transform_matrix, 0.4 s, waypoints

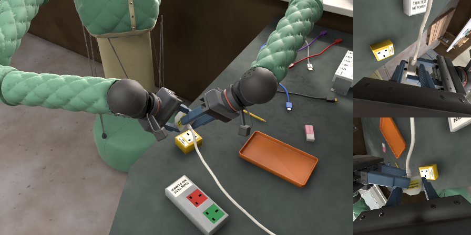R 812 132 137, -25 66 -71, 23 -67 -71, 49. L 828 151 142, -20 -75 -63, 25 -66 71, 36. Camera 1445 14 769, -71 11 -69, 18 98 -3
right matrix: 0.942 0.227 -0.248 0.812 0.336 -0.672 0.660 0.132 -0.017 -0.705 -0.709 0.137; gripper: 0.049
left matrix: 0.948 0.247 -0.201 0.828 0.012 -0.659 -0.752 0.151 -0.318 0.710 -0.628 0.142; gripper: 0.036

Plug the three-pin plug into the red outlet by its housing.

right matrix: 0.943 0.224 -0.247 0.812 0.332 -0.672 0.661 0.132 -0.018 -0.706 -0.708 0.138; gripper: 0.039
left matrix: 0.947 0.246 -0.205 0.832 0.008 -0.660 -0.751 0.165 -0.320 0.710 -0.628 0.155
